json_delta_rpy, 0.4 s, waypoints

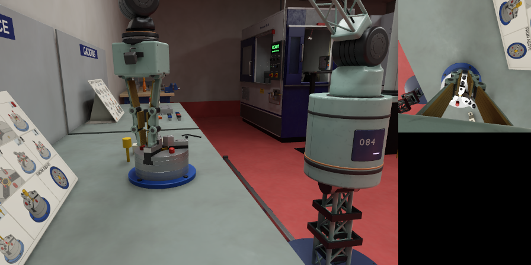R 263 -788 139, 0 0 -100, -43 -91 0, 18. Camera 977 -755 307, -96 15 -22, 15 99 -1

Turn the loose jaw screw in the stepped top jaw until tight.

{"arm": {"position": {"x": -8.0, "y": 6.1, "z": 18.3}, "rotation": {"roll": -0.1, "pitch": 0.0, "yaw": -11.0}, "grip": 0.33}}
